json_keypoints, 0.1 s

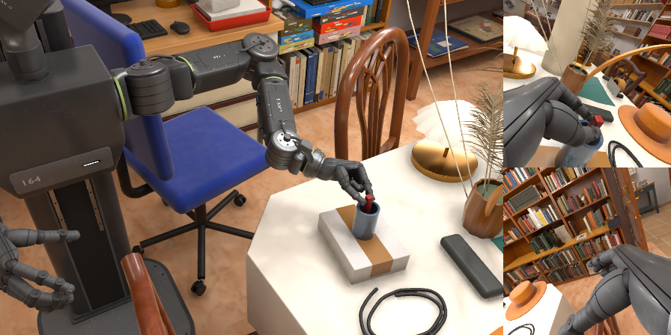R 480 -30 1087, 27 88 -39, 96 -27 6, 81, tips 13 -10 103, 18 89 104, 3 90 105, -11 90 102, -24 88 86. L 435 530 917, 93 3 -36, 1 -100 -5, 2, tips 12 -27 105, 13 -47 106, 5 -37 57, -8 -35 51, -18 -34 46. Camera 934 -1 1568, -68 36 -64, 47 88 0
{"right": {"points": [447.5, -136.1, 1133.7, 431.5, -16.7, 1084.5, 528.2, -43.7, 1090.4], "thumb": [12.5, -10.3, 103.3], "index": [17.8, 89.0, 104.3], "middle": [3.3, 89.6, 105.3], "ring": [-10.6, 89.9, 102.2], "little": [-23.7, 87.8, 85.8]}, "left": {"points": [323.2, 525.7, 960.0, 435.1, 518.4, 915.9, 434.8, 540.7, 917.1], "thumb": [12.3, -27.0, 105.0], "index": [13.3, -47.1, 106.5], "middle": [5.1, -36.8, 57.1], "ring": [-7.9, -34.6, 50.8], "little": [-17.7, -33.8, 46.0]}}

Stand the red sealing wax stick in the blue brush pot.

{"right": {"points": [447.5, -136.1, 1133.5, 431.5, -16.7, 1084.4, 528.3, -43.7, 1090.4]}, "left": {"points": [323.2, 525.7, 960.3, 435.0, 519.6, 916.0, 434.8, 539.6, 917.1], "thumb": [12.3, -26.9, 105.0], "index": [13.3, -48.1, 106.5], "middle": [5.1, -36.8, 56.7], "ring": [-8.0, -34.6, 50.9], "little": [-17.4, -33.8, 46.0]}}
